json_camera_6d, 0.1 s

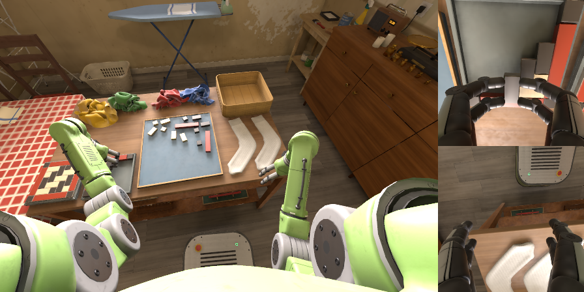R 260 136 713, 0 55 84, -100 6 -4, 126, tips 18 -74 147, 18 74 147, -18 74 147, -18 -74 147. L -513 88 770, 0 55 83, -99 14 -9, 20, tips 18 19 130, 18 -17 131, -18 -17 131, -18 19 131. Base. Camera 741, 0 -55 -84
{"right": {"position": [0.260, 0.136, 0.713], "rotation": [0.076, 0.833, -0.548, -0.997, 0.063, -0.042], "gripper": 0.126, "thumb": [0.018, -0.074, 0.147], "index": [0.018, 0.074, 0.147], "middle": [-0.018, 0.074, 0.147], "ring": [-0.018, -0.074, 0.147]}, "left": {"position": [-0.513, 0.088, 0.770], "rotation": [0.165, 0.822, -0.546, -0.986, 0.138, -0.090], "gripper": 0.020, "thumb": [0.018, 0.019, 0.130], "index": [0.018, -0.017, 0.131], "middle": [-0.018, -0.017, 0.131], "ring": [-0.018, 0.019, 0.131]}, "base": [0.000, 0.000, 0.000]}

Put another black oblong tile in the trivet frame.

{"right": {"position": [0.260, 0.136, 0.713], "rotation": [0.076, 0.833, -0.549, -0.997, 0.063, -0.042], "gripper": 0.126, "thumb": [0.018, -0.074, 0.147], "index": [0.018, 0.074, 0.147], "middle": [-0.018, 0.074, 0.147], "ring": [-0.018, -0.074, 0.147]}, "left": {"position": [-0.512, 0.091, 0.776], "rotation": [0.164, 0.822, -0.546, -0.986, 0.137, -0.090], "gripper": 0.005, "thumb": [0.018, 0.014, 0.127], "index": [0.018, -0.008, 0.126], "middle": [-0.018, -0.007, 0.126], "ring": [-0.018, 0.009, 0.126]}, "base": [0.000, 0.000, 0.000]}
